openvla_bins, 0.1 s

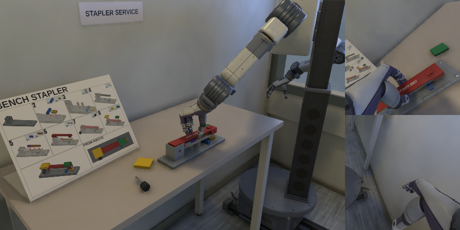R 710 -124 1961, 0 93 38, -98 -7 16, 96, tips 15 -12 123, 21 106 124, 4 106 125, -13 107 122, -28 104 102. L 78 68 1063, -2 92 38, 70 28 -65, 27, tips 15 -23 124, 24 -66 126, 6 -66 125, -10 -43 56, -22 -41 51. Base. Camera 1339, 0 -93 -38

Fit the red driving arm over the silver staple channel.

128 128 128 128 128 128 255 128 128 128 128 128 128 128 128 128 128 128 128 128 128 128 127 130 130 127 126 130 34 128 128 128 128 128 128 128 128 128 128 128 128 128 128 128 128 128 128
